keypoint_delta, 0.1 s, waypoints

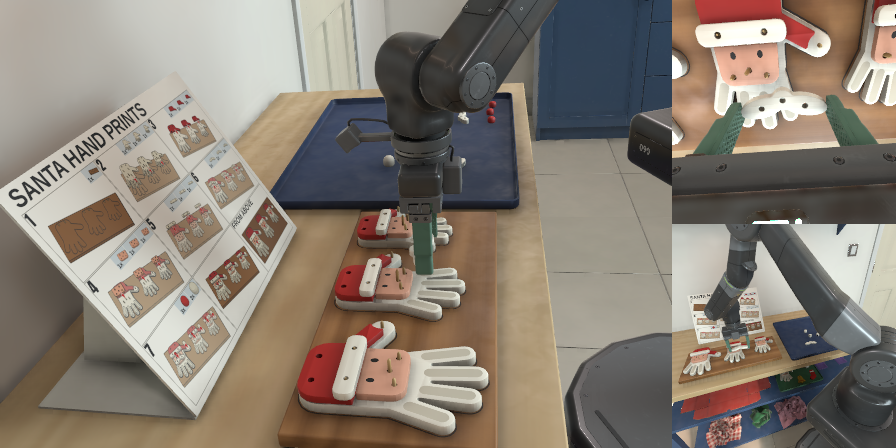R 71 424 741, 0 100 0, 18 0 98, 81. Base. Camera 497, -5 46 89, 99 10 0

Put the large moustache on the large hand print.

R475493400505501504494501497 B500500500
